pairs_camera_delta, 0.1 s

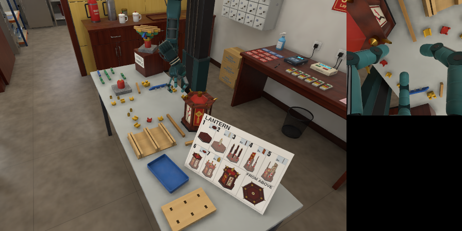R 20 -159 1226, -2 78 62, -91 -27 31, 58, tips 0 -37 152, 33 19 152, -32 19 152. Base. Camera 896, 2 -78 -62

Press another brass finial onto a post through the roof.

position x=-67 y=-2 z=+24 rotation rx=+0.1 ry=+6.2 rz=+4.8 grip=+1 thumb thumb_x=+0 thumb_y=-1 thumb_z=+0 index index_x=+0 index_y=+0 index_z=+0 middle middle_x=+0 middle_y=+0 middle_z=+0
